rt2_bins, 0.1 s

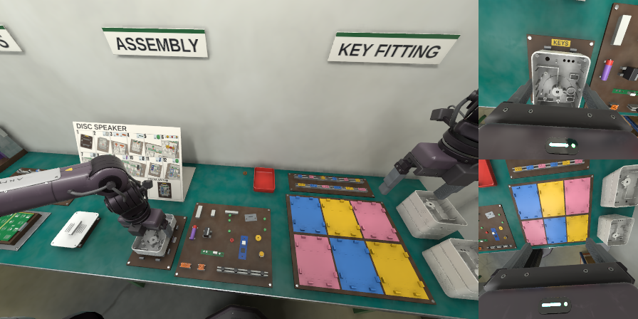R 413 -356 305, 0 0 -100, 0 -100 0, 110. L 351 313 57, 1 -1 -100, 1 -100 1, 94. Base. Camera 135 9 645, 70 8 -71, 11 -99 0

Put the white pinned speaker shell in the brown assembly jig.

0 128 128 128 128 128 128 0 128 128 126 128 128 128 60 128 128 128
